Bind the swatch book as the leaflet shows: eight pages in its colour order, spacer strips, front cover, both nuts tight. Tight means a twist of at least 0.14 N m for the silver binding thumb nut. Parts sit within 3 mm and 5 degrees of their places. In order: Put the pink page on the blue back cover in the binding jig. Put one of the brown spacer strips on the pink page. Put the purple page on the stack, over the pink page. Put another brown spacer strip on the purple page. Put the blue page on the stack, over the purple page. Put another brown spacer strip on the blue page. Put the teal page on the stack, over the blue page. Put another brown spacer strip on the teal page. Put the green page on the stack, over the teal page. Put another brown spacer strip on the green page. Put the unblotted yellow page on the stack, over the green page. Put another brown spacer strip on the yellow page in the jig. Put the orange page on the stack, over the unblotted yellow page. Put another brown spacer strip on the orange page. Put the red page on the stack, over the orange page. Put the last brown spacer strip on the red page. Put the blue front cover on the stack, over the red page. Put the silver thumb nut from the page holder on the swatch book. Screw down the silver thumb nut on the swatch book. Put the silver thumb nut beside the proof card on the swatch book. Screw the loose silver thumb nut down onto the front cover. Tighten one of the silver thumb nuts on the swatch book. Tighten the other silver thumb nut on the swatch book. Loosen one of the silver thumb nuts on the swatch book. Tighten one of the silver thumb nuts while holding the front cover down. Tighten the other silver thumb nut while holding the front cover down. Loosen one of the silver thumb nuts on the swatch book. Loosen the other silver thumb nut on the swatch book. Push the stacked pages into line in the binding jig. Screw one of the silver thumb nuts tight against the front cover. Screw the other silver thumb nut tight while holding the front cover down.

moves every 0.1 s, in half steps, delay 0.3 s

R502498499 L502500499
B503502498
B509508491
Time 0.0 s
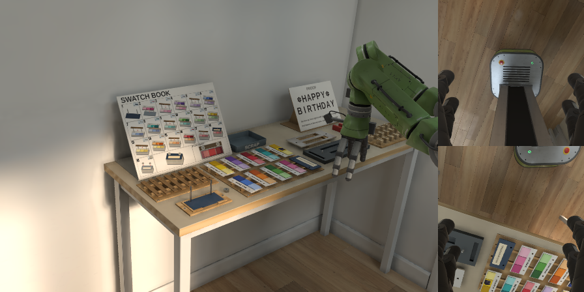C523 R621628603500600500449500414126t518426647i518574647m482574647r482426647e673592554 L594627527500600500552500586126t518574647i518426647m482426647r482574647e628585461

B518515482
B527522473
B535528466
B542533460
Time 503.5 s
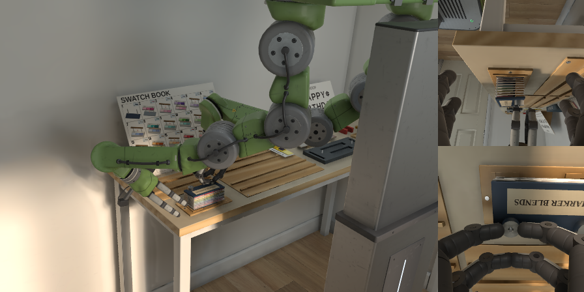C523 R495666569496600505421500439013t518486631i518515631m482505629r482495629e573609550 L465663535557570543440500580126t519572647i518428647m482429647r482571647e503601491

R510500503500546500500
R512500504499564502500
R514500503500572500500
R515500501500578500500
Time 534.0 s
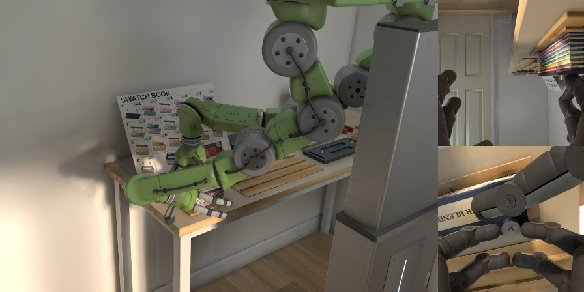C523 R480666558497600506409500459023t517481630i518519631m482510630r482489630e558600546 L497660531570540559437496578126t518571647i518428647m482429647r482571647e522601485

Rm500502500
hold
hold
L503502499488506493500
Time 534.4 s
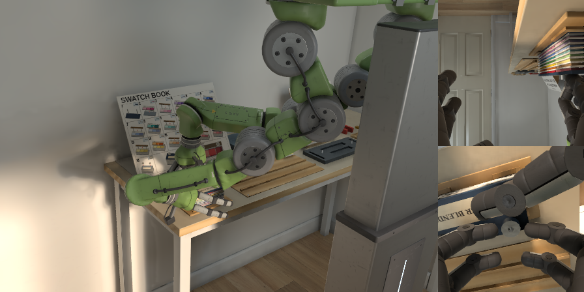C523 R480666558497600506409499459025t518480630i518521631m482519630r482481631e558600546 L497660531570540559437496578126t518571647i518428647m482429647r482571647e522601485

L503494499487512491500
L503492499489506492500
L504492497491496495500t503500500
L505494496493492496500t503500500
L505494496495492497500
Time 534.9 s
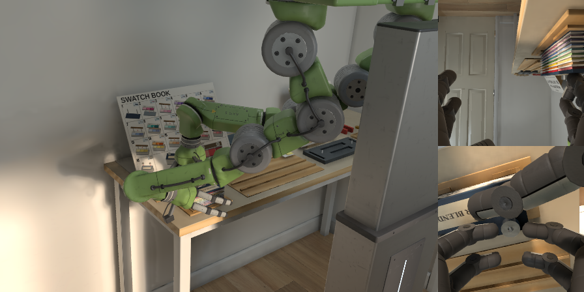C523 R480666558497600506409499459024t518480630i518520631m482520630r482481631e558600546 L497659531573541555441499580126t520573646i518428647m482429647r482571647e520599486

L505496496t500499500
hold
Lt498498501
L503500499500500500500t497499501
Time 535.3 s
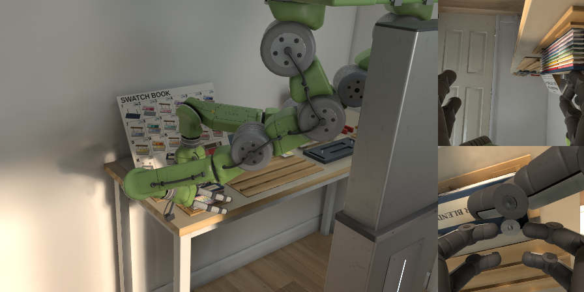C523 R480666558497600506409500459024t518480630i518520631m482520630r482481631e559600546 L497657530572541556438503578126t523574646i518428647m482429647r482571647e522599486

Lt496499501
Lt497500500
L498496490503494504500
L488494480506490505500
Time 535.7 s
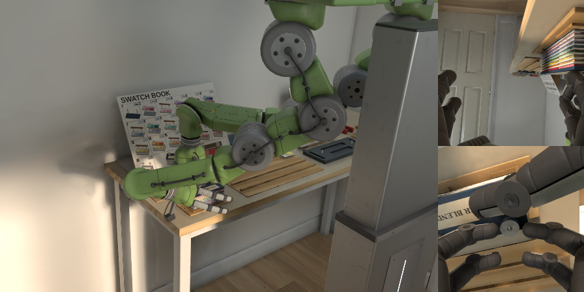C523 R480666558497600506409500459024t518480630i518520631m482520630r482481631e559600546 L497657530572541556437504578126t521572647i518428647m482429647r482571647e522599486

L477494470504496505500
L469492461501506503500
L458494451497508505500
L449498446493506510500
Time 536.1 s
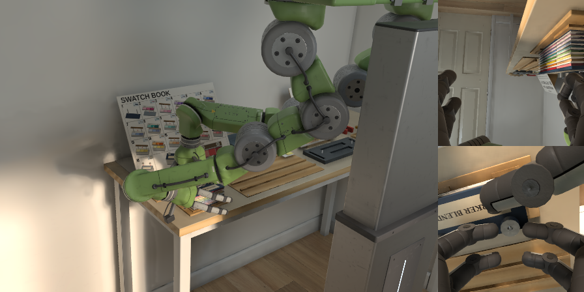C523 R480666558497600506409500459024t518480630i518520631m482520630r482481631e559600546 L496657528569541560434501575126t518572647i518428647m482429647r482571647e523598485

L439504457488504514500
L434508475484502517500
L432514500484502518500
L434518526484504521500
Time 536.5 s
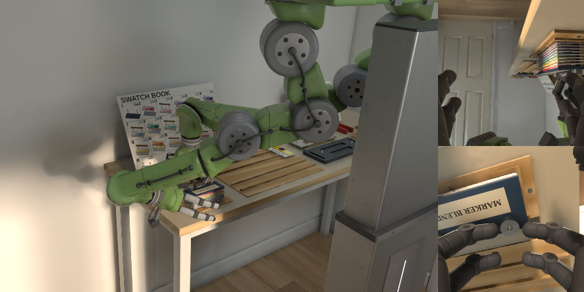C523 R480666558497600506409500459024t518480630i518520631m482520630r482481631e559600546 L487656518569545557437499577126t518572647i518428647m482429647r482571647e511590483

L444518547484504521500
L457516561485502519500
L479510566490500515500
L496506563494498511500
